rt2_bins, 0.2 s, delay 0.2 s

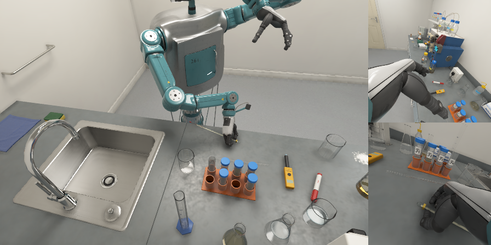R 512 -68 -4, 34 17 -93, 44 -90 -1, 11, tips 17 28 106, 17 66 108, 6 44 75. L 488 66 460, 49 -61 -62, -70 -70 14, 96, tips 15 12 123, 21 -106 124, 4 -106 125. Camera 963 -568 799, -63 32 -71, 51 86 -7

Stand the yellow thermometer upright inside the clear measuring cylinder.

0 128 128 126 128 128 128 232 128 131 128 128 126 128 128 128 128 128 128 128 128 128 128 0 128 128 128 128 128 128 128 128 128
